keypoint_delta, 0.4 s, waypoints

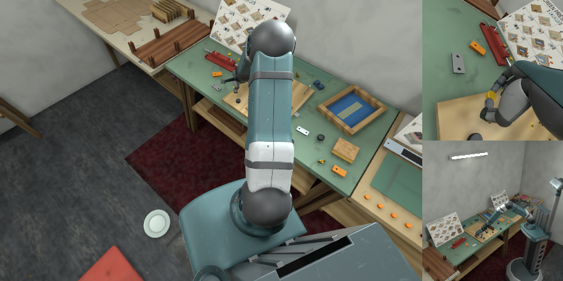R 124 742 742, 0 100 1, 3 -1 100, 8, tips 18 29 107, 18 59 108, 6 44 65. Base. Camera 766, 0 86 50, 100 0 0

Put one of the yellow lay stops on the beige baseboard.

R545495407498501502502501493t500502499i501496498m500500500 B500500500
